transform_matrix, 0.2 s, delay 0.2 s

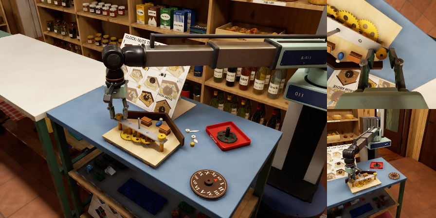R 758 -562 89, 0 0 -100, 54 -84 0, 35. Base. Camera 1303 66 621, -67 -52 -53, -61 79 0
matrix: 0.845 0.535 0.002 0.758 0.535 -0.845 0.002 -0.562 0.003 -0.001 -1.000 0.089; gripper: 0.035
base: 0.000 0.000 0.000

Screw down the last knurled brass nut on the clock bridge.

matrix: -0.105 0.995 -0.001 0.758 0.995 0.105 0.003 -0.562 0.003 -0.001 -1.000 0.089
